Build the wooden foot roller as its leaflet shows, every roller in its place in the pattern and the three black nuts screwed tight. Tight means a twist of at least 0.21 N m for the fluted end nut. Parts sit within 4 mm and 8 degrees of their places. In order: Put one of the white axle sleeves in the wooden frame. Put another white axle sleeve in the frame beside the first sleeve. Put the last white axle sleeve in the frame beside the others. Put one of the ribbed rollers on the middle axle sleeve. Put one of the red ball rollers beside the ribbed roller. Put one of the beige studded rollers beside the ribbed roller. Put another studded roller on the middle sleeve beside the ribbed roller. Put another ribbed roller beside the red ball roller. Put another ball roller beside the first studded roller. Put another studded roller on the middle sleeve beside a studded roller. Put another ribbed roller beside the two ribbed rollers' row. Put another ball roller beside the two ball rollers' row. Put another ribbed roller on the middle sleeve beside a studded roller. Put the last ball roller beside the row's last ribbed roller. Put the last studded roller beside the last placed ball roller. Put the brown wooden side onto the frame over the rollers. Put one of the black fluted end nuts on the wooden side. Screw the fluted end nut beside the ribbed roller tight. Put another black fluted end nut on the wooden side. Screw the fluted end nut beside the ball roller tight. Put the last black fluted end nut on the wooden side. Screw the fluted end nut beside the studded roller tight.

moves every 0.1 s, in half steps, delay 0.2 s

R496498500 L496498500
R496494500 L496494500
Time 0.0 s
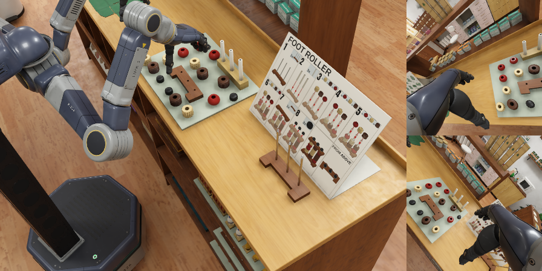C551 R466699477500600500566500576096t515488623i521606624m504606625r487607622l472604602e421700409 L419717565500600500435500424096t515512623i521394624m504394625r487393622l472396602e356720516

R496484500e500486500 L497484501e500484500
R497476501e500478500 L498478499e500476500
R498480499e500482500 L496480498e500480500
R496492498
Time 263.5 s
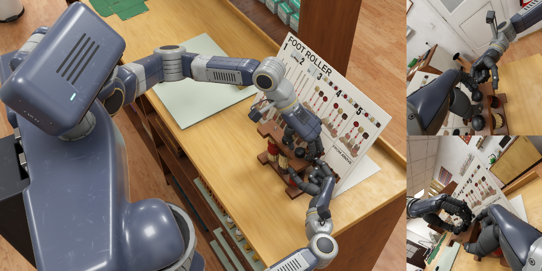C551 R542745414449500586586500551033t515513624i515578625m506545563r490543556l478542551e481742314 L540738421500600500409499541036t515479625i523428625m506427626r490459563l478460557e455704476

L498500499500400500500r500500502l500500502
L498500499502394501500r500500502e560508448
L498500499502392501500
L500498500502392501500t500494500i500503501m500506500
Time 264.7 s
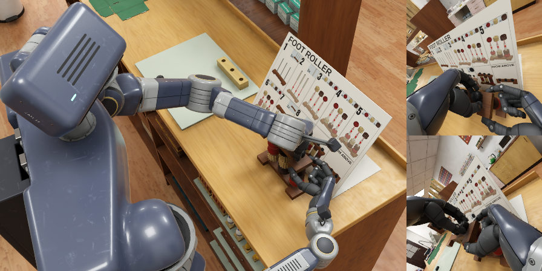C551 R542745414449500586586500551033t515513624i515578625m506545563r490543556l478542551e481742314 L541738421500600500460500409023t515472624i524434625m506434625r490459564l478461558e478708451

L499498502500588500500t501482495i499507498m500509497l501499498
L496498503500602500500t502479494i499508498r500500497l500499498e439498578
L497498501500604500500t502478493m500510496r500500497l500500498
L499498502500606500500t501479493m500509496l500500498e432492566
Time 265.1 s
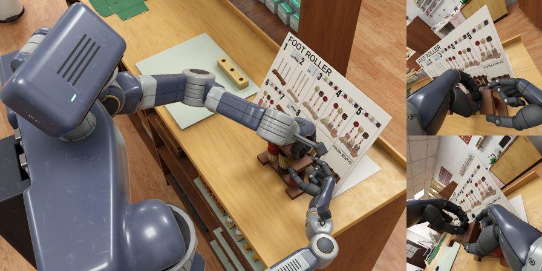C551 R542745414449500586586500551033t515513624i515578625m506545563r490543556l478542551e481742314 L541738421499600500424500435023t515472624i523435625m506435625r490459561l479460555e469708463

L499498502498604499500t500481494r500499497l500499498
L497498501498600499500m499508497l500499498
L498498499498598499500t500482494i499507498l500499498
L500498500498594499500r499499499
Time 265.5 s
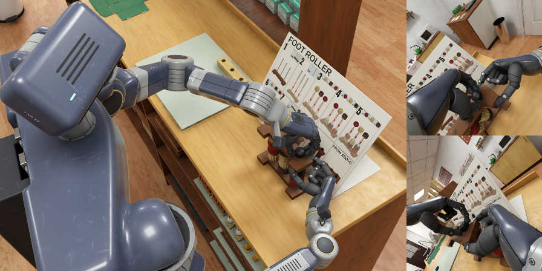C551 R542745414449500586586500551033t515513624i515578625m506545563r490543556l478542551e481742314 L540738421499600501400499507023t515472624i524434625m506434625r491459558l479459553e457706474

L500498500498592499500t500483495
L500498500498594499500
L500498500498598499500t499482495i499508498r500499499e545476484
L500498500497600501500
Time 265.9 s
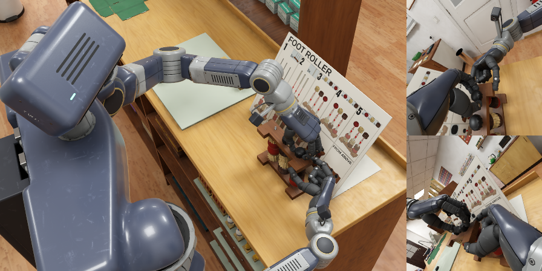C551 R542745414449500586586500551033t515513624i515578625m506545563r490543556l478542551e481742314 L540738421499600501435499576023t515472624i524434625m505434625r490458556l478459551e458702476

L500498500499604502500
L498498499500606500500
L499498497498606499500e586450431
L499498497497604501500t499484495m501509497
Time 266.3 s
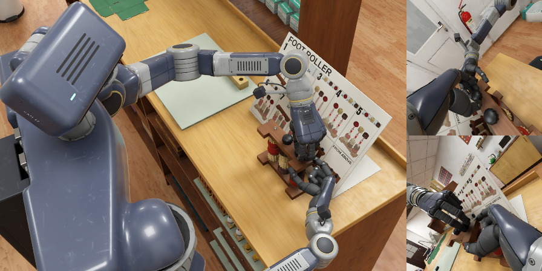C551 R542745414449500586586500551033t515513624i515578625m506545563r490543556l478542551e481742314 L541738421500600501495499600022t515471624i524434625m505434625r490457556l478459551e473695467

L499498497500604500500t499485495i499507498m501508497
L497496496500584500500t499493498i499504499m500504498
L496496498499548502500t501500500i499500500m499500500
L496498498500494500500t500501500i500498500m499499500
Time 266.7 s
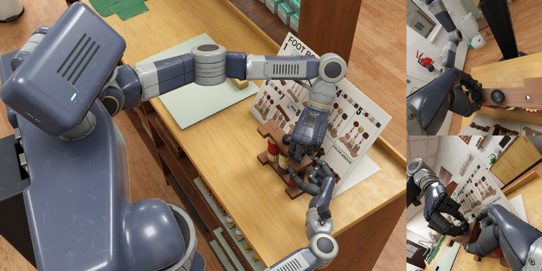C551 R542745414449500586586500551033t515513624i515578625m506545563r490543556l478542551e481742314 L541738421500600500570500572023t515472624i524434625m506434625r490457556l478459551e488685450

L496500500503438499500t500502500i500497500m500497500e466524559
L495500502502404501500t499503500i500496500m500496500
L495498502500394500500t500506500i500495500m500495500r500501502l500501501e423546588
L496496498498394499500t500505500i500498500r500501504l500501503
